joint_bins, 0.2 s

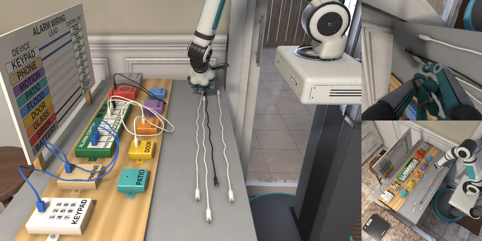R joints 8 34 130 -73 40 11, 425 -206 894, -6 -61 -79, 65 58 -49, 21, tips 0 32 88, 14 -5 146, -4 -9 126, -8 11 147, 18 4 103. Torso joints 734. Base. Camera 459 944 1377, 4 -87 -49, -100 -4 -1

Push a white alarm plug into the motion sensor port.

128 130 127 129 129 127 42 128 128 128 128 128 128 128 128 128 128 128 128 128 128 128 128 128 128 128
